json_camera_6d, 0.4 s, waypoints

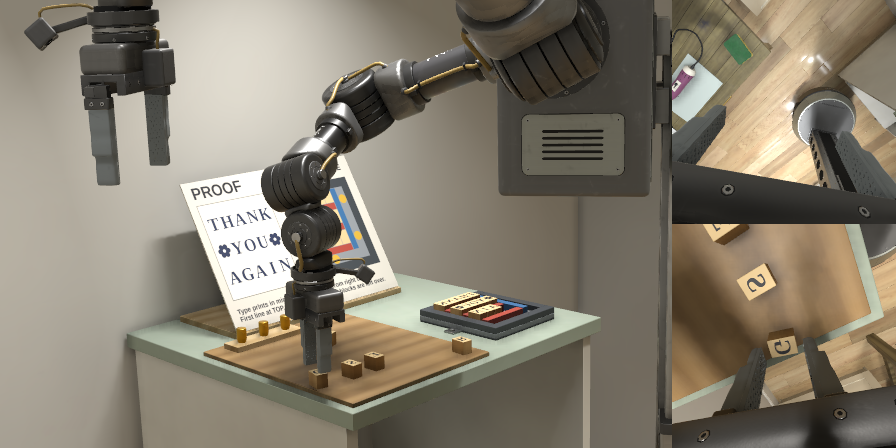R -30 214 1756, 4 98 21, 48 17 -86, 38. L -203 -62 1130, 4 98 21, 26 -21 94, 110. Camera 621, -4 -98 -21
{"right": {"position": [-0.030, 0.214, 1.756], "rotation": [0.877, -0.133, 0.463, 0.480, 0.166, -0.862], "gripper": 0.038}, "left": {"position": [-0.203, -0.062, 1.130], "rotation": [-0.965, -0.013, 0.261, 0.258, -0.211, 0.943], "gripper": 0.110}}

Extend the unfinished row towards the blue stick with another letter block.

{"right": {"position": [-0.029, 0.228, 1.760], "rotation": [0.876, -0.132, 0.463, 0.480, 0.166, -0.861], "gripper": 0.038}, "left": {"position": [-0.203, -0.062, 1.131], "rotation": [-0.965, -0.013, 0.262, 0.259, -0.211, 0.943], "gripper": 0.110}}
